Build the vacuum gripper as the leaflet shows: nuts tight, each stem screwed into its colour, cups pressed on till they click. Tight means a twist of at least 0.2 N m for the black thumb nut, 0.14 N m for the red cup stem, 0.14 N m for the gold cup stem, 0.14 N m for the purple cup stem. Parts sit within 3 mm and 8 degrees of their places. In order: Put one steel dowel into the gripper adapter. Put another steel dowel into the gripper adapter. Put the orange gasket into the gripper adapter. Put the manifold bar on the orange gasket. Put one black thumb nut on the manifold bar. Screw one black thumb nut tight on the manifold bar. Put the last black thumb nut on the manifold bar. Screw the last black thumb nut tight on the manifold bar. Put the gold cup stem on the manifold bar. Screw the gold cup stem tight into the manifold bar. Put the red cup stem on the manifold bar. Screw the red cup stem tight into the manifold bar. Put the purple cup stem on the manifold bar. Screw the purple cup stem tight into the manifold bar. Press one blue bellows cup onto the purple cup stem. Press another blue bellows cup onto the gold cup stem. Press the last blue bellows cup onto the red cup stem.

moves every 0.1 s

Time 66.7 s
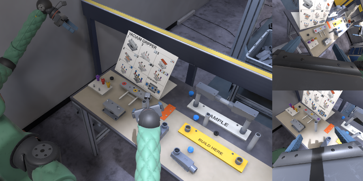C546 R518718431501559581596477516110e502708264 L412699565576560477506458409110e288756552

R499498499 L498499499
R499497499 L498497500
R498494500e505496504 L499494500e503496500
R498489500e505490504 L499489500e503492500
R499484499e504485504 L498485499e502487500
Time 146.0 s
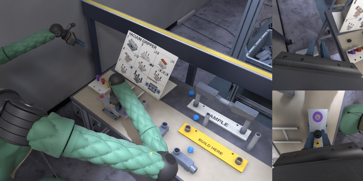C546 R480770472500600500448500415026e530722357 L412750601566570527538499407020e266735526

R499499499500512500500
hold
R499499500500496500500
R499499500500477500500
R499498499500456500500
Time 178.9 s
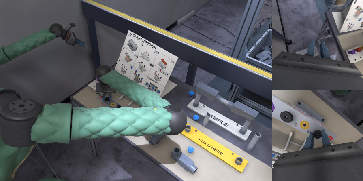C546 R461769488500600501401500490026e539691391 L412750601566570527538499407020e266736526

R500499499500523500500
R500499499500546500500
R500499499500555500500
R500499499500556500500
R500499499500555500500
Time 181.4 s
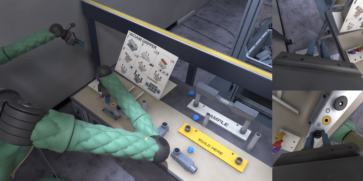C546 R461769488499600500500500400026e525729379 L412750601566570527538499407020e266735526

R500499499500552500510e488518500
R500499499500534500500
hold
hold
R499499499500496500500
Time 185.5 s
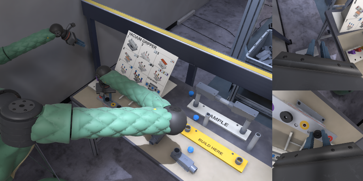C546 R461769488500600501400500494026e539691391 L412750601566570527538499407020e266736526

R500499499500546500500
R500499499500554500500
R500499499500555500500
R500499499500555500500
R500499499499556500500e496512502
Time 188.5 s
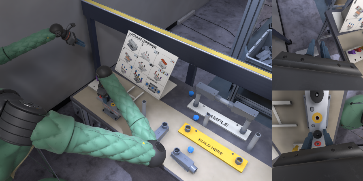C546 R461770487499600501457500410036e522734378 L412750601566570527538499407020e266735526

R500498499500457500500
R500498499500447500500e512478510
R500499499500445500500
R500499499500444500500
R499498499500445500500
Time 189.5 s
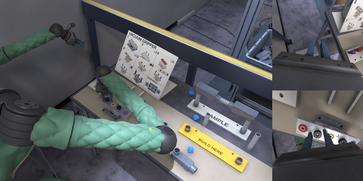C546 R461770487500600499600500498036e532716383 L412750601566570527538499407020e266735526

R500499499500444500500e507483508
R500499499500445500500
R500498499500444500500
R500498499500444500500
R500498499500445501500
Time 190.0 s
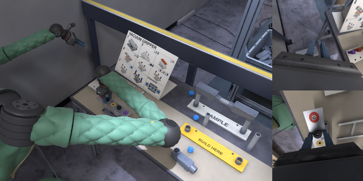C546 R461770487501600499553500585036e535707386 L412750601566570527538499407020e266735526

R500498499500446501500
R499499499500445500500
R499499499500445500500e503486509
R499498500500446500500
R500498500500445500500
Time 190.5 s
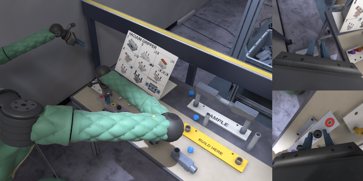C546 R461770487501600500466500594036e537699388 L412750601566570527538499407020e266735526

R499499499500444500500
R500499499500445500500
R500499499500445500500
R500498499500445500500
R499498499500450500500e502488507
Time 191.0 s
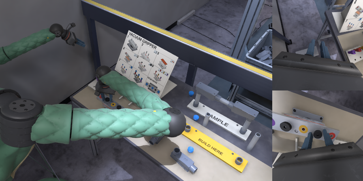C546 R461770487500600501400500510036e539693390 L412750601566570527538499407020e266735526

R499498499500467500500
hold
R500499499
R500499500500500500464
hold
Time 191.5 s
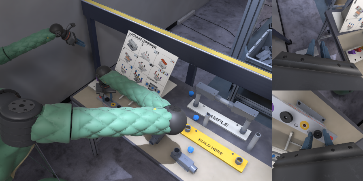C546 R461770487500600501400500490035e539691391 L412750601566570527538499407020e266735526

hold
hold
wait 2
R500498499500523500500
R500499499500546500500
R500499499500556500500
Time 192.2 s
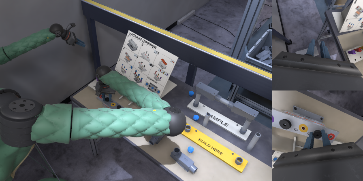C546 R461770488500600501403500522026e539693390 L412750601566570527538499407020e266735526

R500498499500557500500
R500498499500556500500e496512501
R500499499500557500500
R500499499500557500500
R500499499500556500500
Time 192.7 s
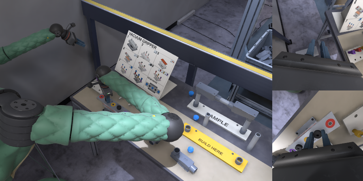C546 R461770488501600500470500595026e537700388 L412750601566570527538499407020e266735526

R500499499500556500500
R500499499500557500500
R500499499500557500500e495513501
R500499499500555500500
R500499499500556500500
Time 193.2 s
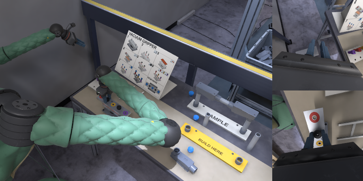C546 R461770487501600499568500574026e535707386 L412750601566570527538499407020e266735526

R500499499500556500500
R500499499500556500500
R500499499500556500500
R500499499500555500500
R500499499500556500500
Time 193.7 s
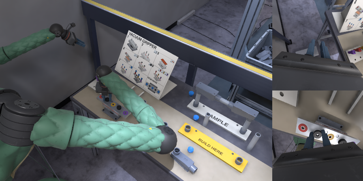C546 R461770487500600499598500480026e532716383 L412750601566570527538499407020e266735526

R500499499500557500500e492516499
R500499499500554500500
R500499499500546500500
R500499499500536500500
R499499499500531500500
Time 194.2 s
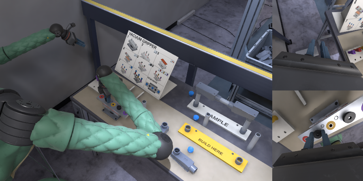C546 R461770488499600500546500411026e528724381 L412750601566570527538499407020e266735526

R499499499500529500500
R499499499500519500500
R500499499
hold
hold
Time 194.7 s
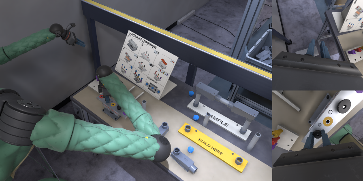C546 R461770488499600500520500402026e527727380 L412750601566570527538499407020e266735526

R500499499500513500500
R500499499500523500500
R499499499500518500500
hold
hold
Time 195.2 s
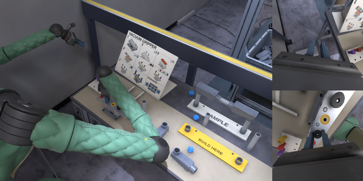C546 R461770488499600500499500400026e525729379 L412750601566570527538499407020e266735526

hold
R500499499500501500510
R500498499
hold
hold
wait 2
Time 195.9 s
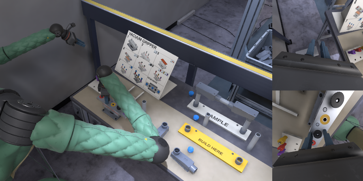C546 R461770488499600500498500400036e525729379 L412750601566570527538499407020e266735526

R499490499500498500500
R499482500500494500500
R499480506500482499500
R499484513500469499500
R498489519500461500500
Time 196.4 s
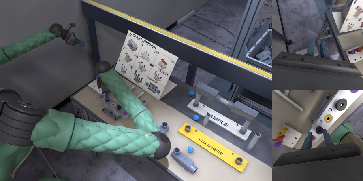C546 R461763490500600500523500403036e527725384 L412750601566570527538499407020e266735526

R499493522500458500510
R498495523500457500500e501486528
R498496524501457500500e501486527
R498498524501457500500
R497499523500458500500
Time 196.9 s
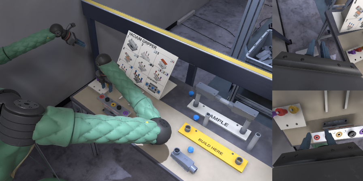C546 R460761503500600499586500448046e528718397 L412750601566570527538499407020e266735526

R497500523500457501500
R498501523500457501500
R499502523501458500500
R499502523501457500500
R498504522501457500500
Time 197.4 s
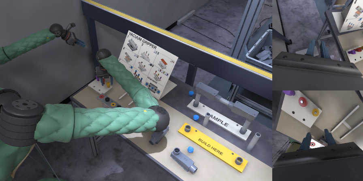C546 R459763516500600499597500525046e526712409 L412750601566570527538499407020e266735526

R498505522501458500500
R498507522501464500500
R498508521500472500500
R499511516500485500500
R499511511
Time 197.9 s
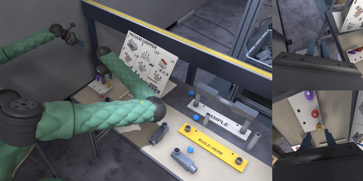C546 R458768528500600499568500573046e523709419 L412750601566570527538499407020e266735526

R500508504
hold
hold
R500498499
hold
hold
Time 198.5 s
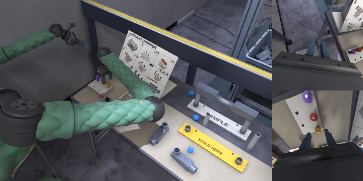C546 R458770529500600500568500573046e522710420 L412750601566570527538499407020e266735526

hold
hold
hold
hold
hold
R501499498
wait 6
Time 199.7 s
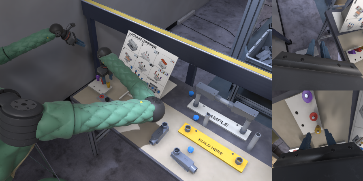C546 R458770529500600500568500573046e522710420 L412750601566570527538499407020e266735526

R501507499500500500488
R501515499
R501517499
R500513499
R500508499
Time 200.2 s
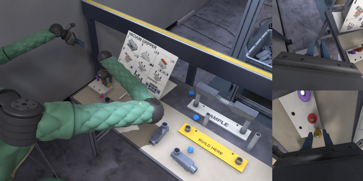C546 R458777529500600499568500573034e521713420 L412750601566570527538499407020e266735526

R500504499
hold
hold
R500498498500499500466
hold
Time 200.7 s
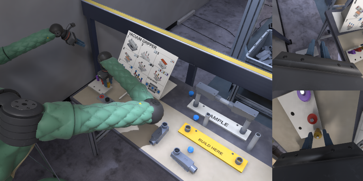C546 R458778529500600499568500573034e521713420 L412750601566570527538499407020e266735526

hold
hold
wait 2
R500491499501497500500
R501482498501492500500
R502476493500480500500
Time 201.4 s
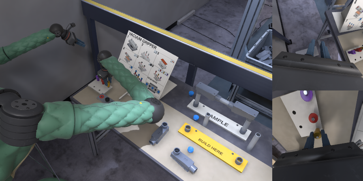C546 R458775529500600500564499577024e522711420 L412750601566570527538499407020e266735526

R503474488500468500500
R504474483500462500500
R505477479499460501500
R506479476499459500500
R506481474500459500500
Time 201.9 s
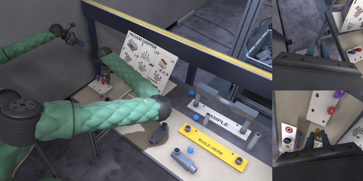C546 R460763520501600500501500600024e529701414 L412750601566570527538499407020e266735526

R506484473500459500500
R507486473499460500500
R507487471499459500500
R507489471499459500500
R507490470500458500500
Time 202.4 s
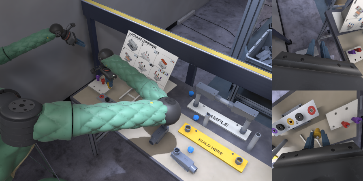C546 R464756506501600500432500573024e536692402 L412750601566570527538499407020e266735526

R507492470500459500500
R507494470500459500500
R507496470500459500500
R507499470499459500500
R506503470499461500500e506490479
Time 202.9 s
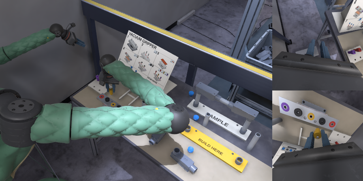C546 R468754490500600501400500505024e541686387 L412750601566570527538499407020e266735526

R505507473500467500500
R505511477500476500500
R503514484500487500500
R501514490
R500508496
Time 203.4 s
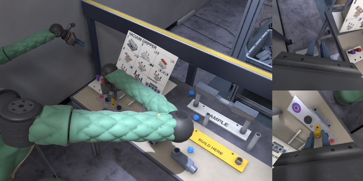C546 R470760480500600501405500468024e543684378 L412750601566570527538499407020e266735526

R500502499500500500500
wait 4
R499498500
hold
hold
R499499500
hold
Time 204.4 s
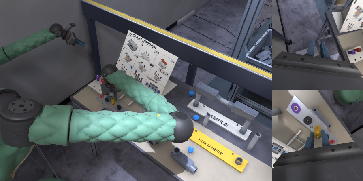C546 R470761480500600501405500468024e543685378 L412750601566570527538499407020e266735526

hold
R499498499
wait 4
R500501499
R500502499
R499503499
R499503499
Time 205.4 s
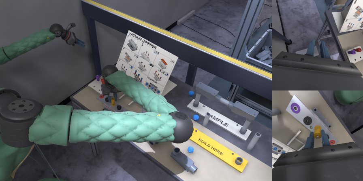C546 R470762480500600501405500468024e543685378 L412750601566570527538499407020e266735526

R499502499
R499501499
R499502499
R499502499
hold
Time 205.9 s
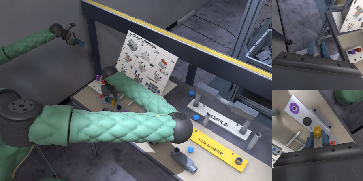C546 R470764480500600501405500468024e543686378 L412750601566570527538499407020e266735526

hold
R499501499500522500500
R500501499500544500500
R500501499500554500500
R500500499500554500500e497510503
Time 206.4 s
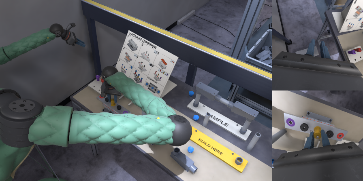C546 R470764480500600501402500518024e542689377 L412750601566570527538499407020e266735526

R500500499500555500500
R500500499500555500500
R500500499500554500500
R500500499500555500500
R500500499500554500500e497510502
